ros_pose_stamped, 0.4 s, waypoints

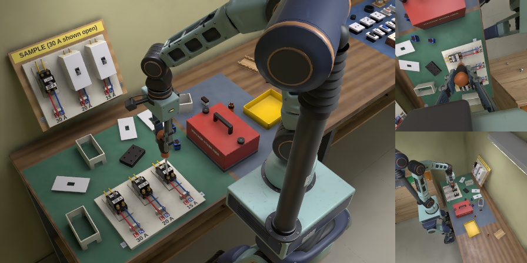R 326 209 1017, 0 0 -100, -100 1 0, 32. Base. Camera -399 664 1920, 55 -44 -71, -62 -79 1
pose: {position: {x: 0.3256, y: 0.2093, z: 1.0173}, orientation: {x: 0.703, y: -0.711, z: 0.000, w: 0.002}}
gripper: {position: 0.0318}
base: {forward: 0.0000, left: 0.0000, turn_left: 0.000}

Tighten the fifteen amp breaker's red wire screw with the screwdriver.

pose: {position: {x: 0.3275, y: 0.2084, z: 1.0152}, orientation: {x: 0.542, y: -0.840, z: -0.001, w: 0.002}}
gripper: {position: 0.0000}
